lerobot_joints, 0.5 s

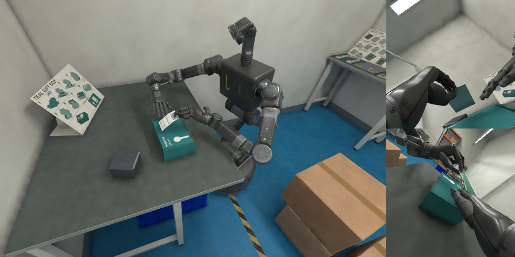R joints 57 49 -37 97 102 -69 -43, 514 -175 880, 9 30 -95, 27 91 31, 30, tips 55 104 75, 27 144 97, 4 154 102, -17 145 98, -40 123 86. L joints 56 34 -75 124 123 57 -82, 511 -6 977, 87 -43 -23, -24 5 -97, 0, tips 15 -39 124, 24 -51 125, 6 -51 126, -10 -42 59, -21 -40 54. Torso joints 197. Base. Camera 863 650 1569, -42 -60 -68, -83 56 2
{"right_j1.pos": 56.7, "right_j2.pos": 49.2, "right_j3.pos": -36.6, "right_j4.pos": 97.5, "right_j5.pos": 101.6, "right_j6.pos": -68.8, "right_j7.pos": -42.7, "right_grip.pos": 31, "right_thumb_x.pos": 55.0, "right_thumb_y.pos": 103.5, "right_thumb_z.pos": 74.8, "right_index_x.pos": 27.2, "right_index_y.pos": 143.7, "right_index_z.pos": 96.8, "right_middle_x.pos": 4.1, "right_middle_y.pos": 153.5, "right_middle_z.pos": 101.8, "right_ring_x.pos": -17.2, "right_ring_y.pos": 144.8, "right_ring_z.pos": 97.7, "right_little_x.pos": -39.8, "right_little_y.pos": 122.9, "right_little_z.pos": 85.6, "left_j1.pos": 56.1, "left_j2.pos": 34.4, "left_j3.pos": -75.5, "left_j4.pos": 123.6, "left_j5.pos": 123.3, "left_j6.pos": 57.1, "left_j7.pos": -81.8, "left_grip.pos": 0, "left_thumb_x.pos": 15.3, "left_thumb_y.pos": -39.2, "left_thumb_z.pos": 124.1, "left_index_x.pos": 23.8, "left_index_y.pos": -51.5, "left_index_z.pos": 125.0, "left_middle_x.pos": 6.3, "left_middle_y.pos": -51.1, "left_middle_z.pos": 126.1, "left_ring_x.pos": -10.2, "left_ring_y.pos": -41.7, "left_ring_z.pos": 58.7, "left_little_x.pos": -21.2, "left_little_y.pos": -40.3, "left_little_z.pos": 53.6, "t1.pos": 197.1, "forward.pos": 0.0, "left.pos": 0.0, "turn_left.pos": 0.0}

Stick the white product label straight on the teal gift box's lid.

{"right_j1.pos": 57.0, "right_j2.pos": 48.4, "right_j3.pos": -37.1, "right_j4.pos": 97.5, "right_j5.pos": 100.8, "right_j6.pos": -68.5, "right_j7.pos": -42.0, "right_grip.pos": 31, "right_thumb_x.pos": 55.0, "right_thumb_y.pos": 103.5, "right_thumb_z.pos": 74.9, "right_index_x.pos": 27.2, "right_index_y.pos": 143.1, "right_index_z.pos": 97.1, "right_middle_x.pos": 3.9, "right_middle_y.pos": 153.1, "right_middle_z.pos": 102.4, "right_ring_x.pos": -17.3, "right_ring_y.pos": 144.1, "right_ring_z.pos": 98.3, "right_little_x.pos": -39.9, "right_little_y.pos": 123.0, "right_little_z.pos": 85.6, "left_j1.pos": 53.0, "left_j2.pos": 34.3, "left_j3.pos": -76.7, "left_j4.pos": 122.8, "left_j5.pos": 122.2, "left_j6.pos": 58.3, "left_j7.pos": -81.5, "left_grip.pos": 0, "left_thumb_x.pos": 16.7, "left_thumb_y.pos": -44.4, "left_thumb_z.pos": 122.1, "left_index_x.pos": 23.0, "left_index_y.pos": -48.7, "left_index_z.pos": 124.1, "left_middle_x.pos": 6.1, "left_middle_y.pos": -48.8, "left_middle_z.pos": 125.1, "left_ring_x.pos": -9.6, "left_ring_y.pos": -41.2, "left_ring_z.pos": 59.1, "left_little_x.pos": -20.7, "left_little_y.pos": -40.2, "left_little_z.pos": 53.6, "t1.pos": 197.1, "forward.pos": 0.0, "left.pos": 0.0, "turn_left.pos": 0.0}
